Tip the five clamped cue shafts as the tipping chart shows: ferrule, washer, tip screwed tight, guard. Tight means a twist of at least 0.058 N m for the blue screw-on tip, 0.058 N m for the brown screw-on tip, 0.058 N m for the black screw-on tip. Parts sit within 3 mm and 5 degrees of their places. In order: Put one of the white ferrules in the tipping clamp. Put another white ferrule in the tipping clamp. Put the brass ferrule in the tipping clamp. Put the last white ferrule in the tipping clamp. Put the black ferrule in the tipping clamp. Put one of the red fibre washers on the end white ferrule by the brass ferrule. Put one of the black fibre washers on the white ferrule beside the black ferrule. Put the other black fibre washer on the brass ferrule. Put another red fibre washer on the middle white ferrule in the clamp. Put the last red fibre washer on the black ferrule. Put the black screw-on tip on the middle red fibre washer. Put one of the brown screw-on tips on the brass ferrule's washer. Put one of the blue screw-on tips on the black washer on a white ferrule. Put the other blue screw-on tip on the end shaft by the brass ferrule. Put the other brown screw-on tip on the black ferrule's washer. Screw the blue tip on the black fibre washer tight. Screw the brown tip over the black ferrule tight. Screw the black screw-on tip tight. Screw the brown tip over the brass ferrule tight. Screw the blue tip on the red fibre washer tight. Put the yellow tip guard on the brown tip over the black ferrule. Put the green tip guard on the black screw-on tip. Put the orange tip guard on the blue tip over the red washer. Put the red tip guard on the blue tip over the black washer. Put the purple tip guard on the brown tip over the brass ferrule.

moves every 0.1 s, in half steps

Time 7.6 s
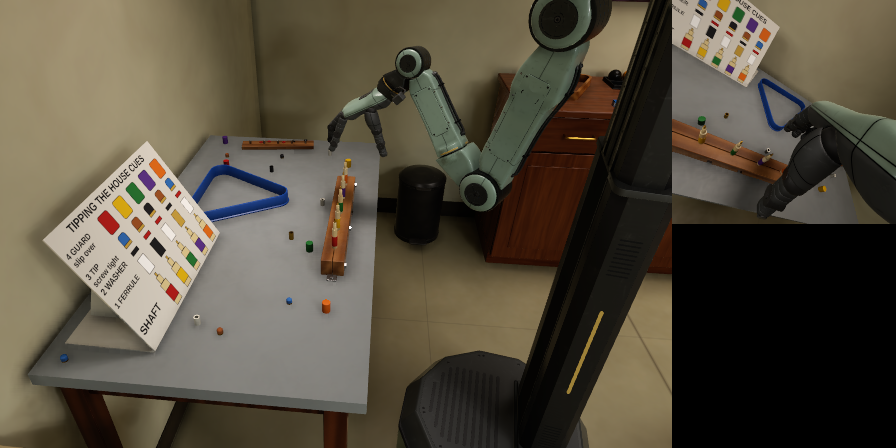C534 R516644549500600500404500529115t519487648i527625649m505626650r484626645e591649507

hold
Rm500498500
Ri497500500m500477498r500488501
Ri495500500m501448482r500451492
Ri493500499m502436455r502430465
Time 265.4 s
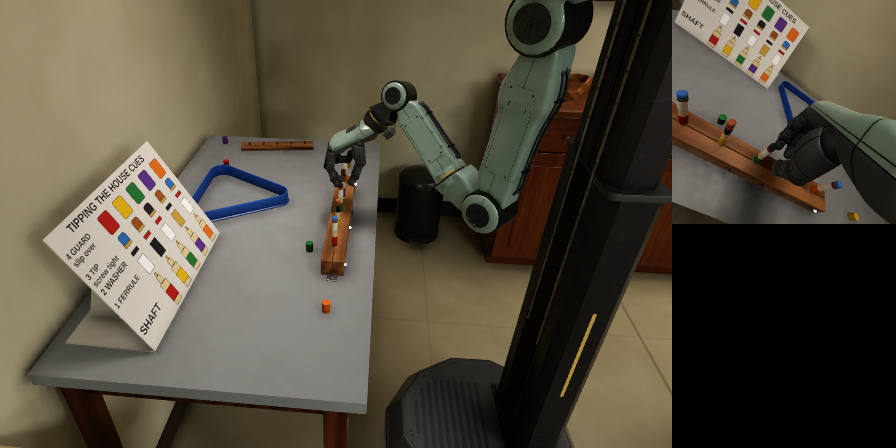C534 R507662539499600499401500517013t519540649i531574650m508571649r487549579e588652487

R458500462i500497499m500501500
R477500426
R515500432i500501500m500501500
R539500459t513508499
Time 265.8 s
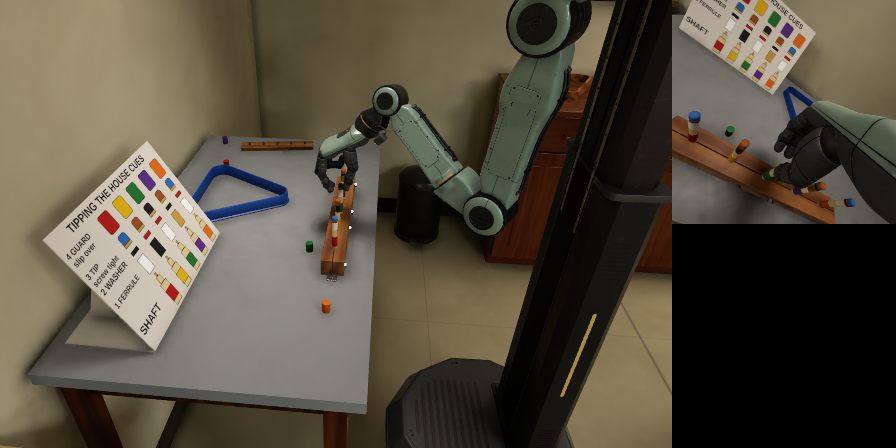C534 R503662529500600500401500517015t517537649i531571650m508572649r487549579e590652484

R534500507t504503499
R517500545t500501500
R510502564
R512502565m499490497
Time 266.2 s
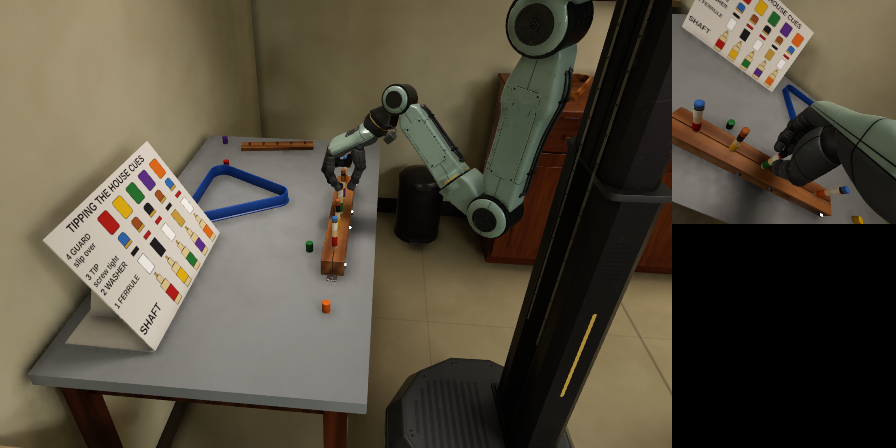C534 R507662534499600500401499516015t520540649i532574650m508576651r487549579e590652484

R488500543m500495499
R463498510i498492498m500499500
R459498461
R475500425i500499500
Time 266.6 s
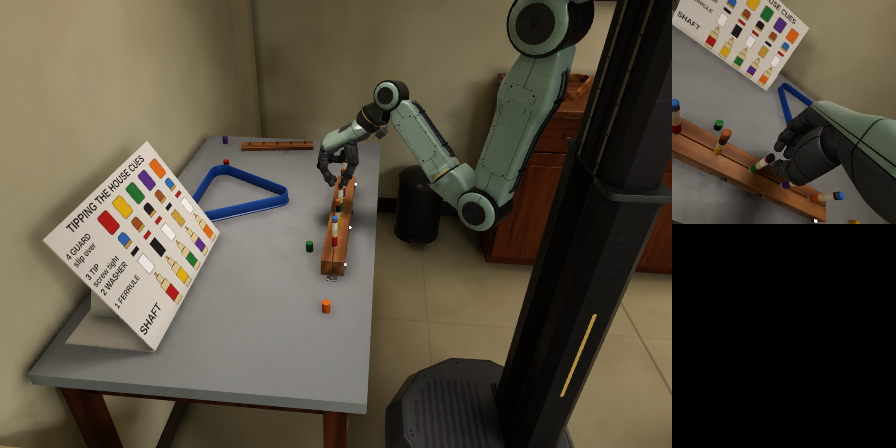C534 R502662536500600500401500517013t516539649i531572650m508572650r487549579e586651488

R514500433t504501500
R540500462t512508499i500501500
R536500509t503503499
R517500545
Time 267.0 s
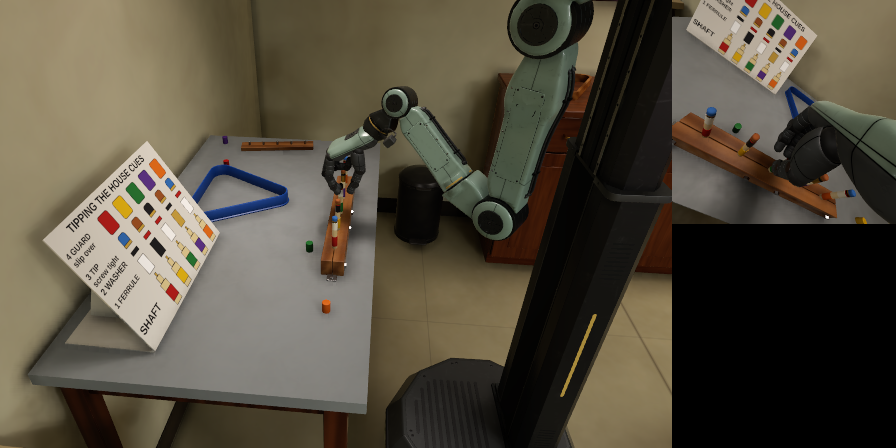C534 R507662528499600500401499516014t520540648i531572650m509576651r487549579e593652482

R510502564t499500500
R512504565m498490497
R488500543i499497500m499495498
R463500510i498491499m500499500
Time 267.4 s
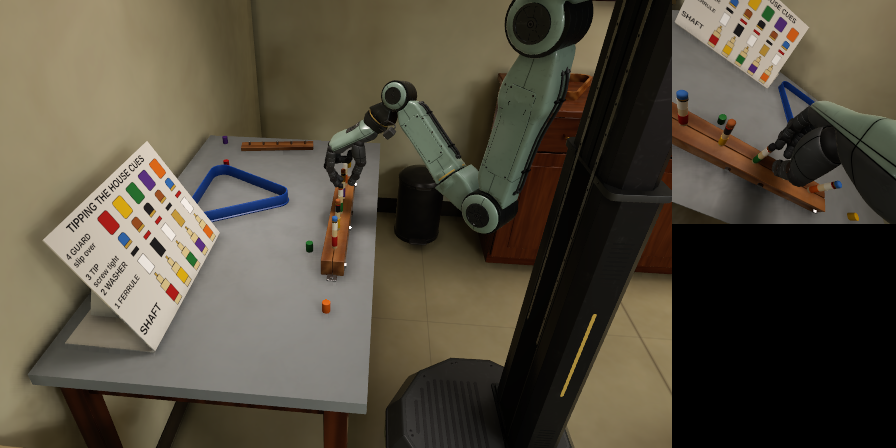C534 R507662539499600499401500517013t519540648i531574650m508571650r487549579e588652487

R459498461i500497499m500501500
R475500425i500500499
R513500435i500501500
R540498462t512509500
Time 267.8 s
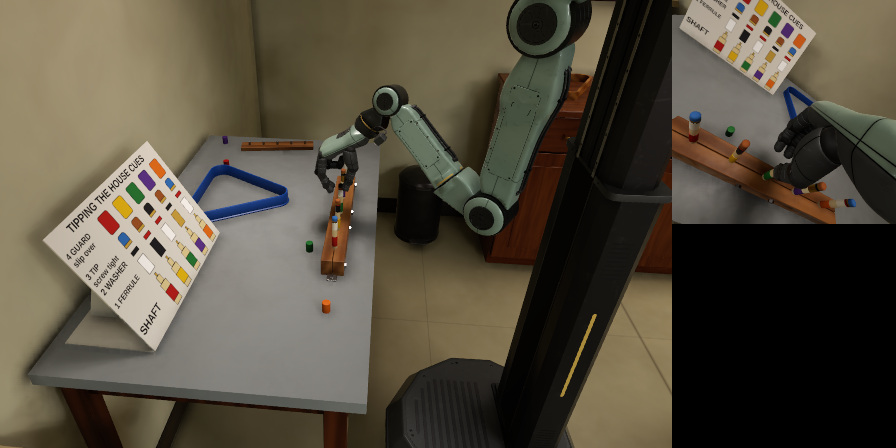C534 R503662529500600500401500517015t517538649i531572649m508572650r487549579e590652484

R536500509t503503500
R517502545
R511502563
R513502564t499499500m499489497
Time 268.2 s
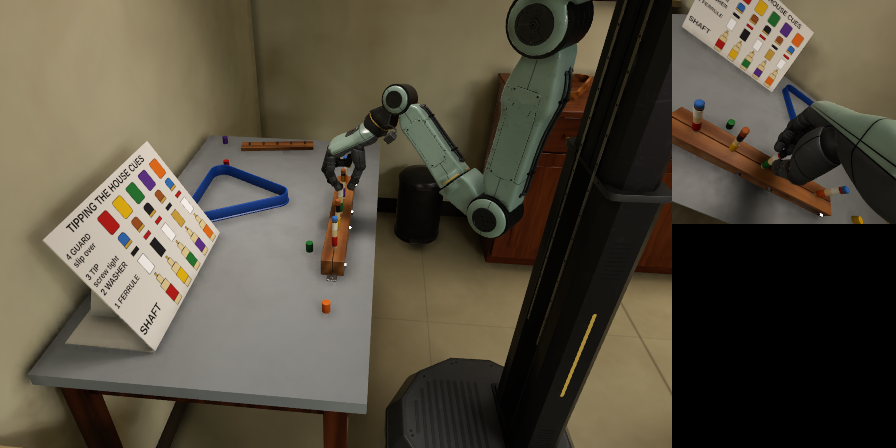C534 R507662534499600499401499516015t520541649i532574651m508576651r487549579e590652484

R487500545
R461500513i498491498m500499500
R458498462
R478500425i500499500
